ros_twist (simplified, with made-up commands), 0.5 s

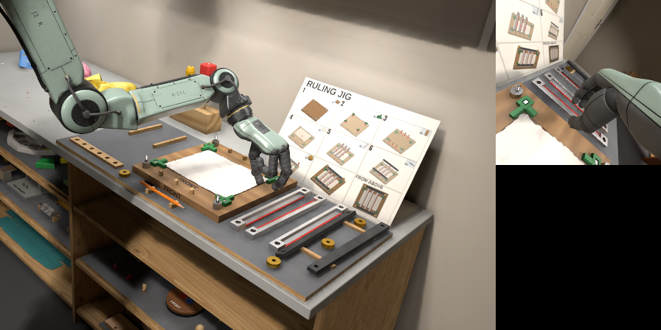R 592 -292 844, 3 -14 -99, 16 -98 15, 29, tips 19 30 149, 31 77 150, 8 79 150, -13 49 80. Base. Camera -349 -937 1406, 72 55 -42, 65 -75 12

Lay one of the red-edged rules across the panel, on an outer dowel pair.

twist: {linear: {x: -0.011, y: -0.033, z: -0.013}, angular: {x: -0.07, y: -0.01, z: -0.32}}
gripper: {position: 0.015}
thumb: {thumb_x: 0.001, thumb_y: 0.009, thumb_z: -0.001}
index: {index_x: -0.001, index_y: -0.006, index_z: -0.001}
middle: {middle_x: 0.000, middle_y: -0.007, middle_z: -0.001}
ring: {ring_x: -0.002, ring_y: 0.000, ring_z: 0.000}
cmd_vel: {linear: {x: 0.000, y: 0.000}, angular: {z: 0.000}}
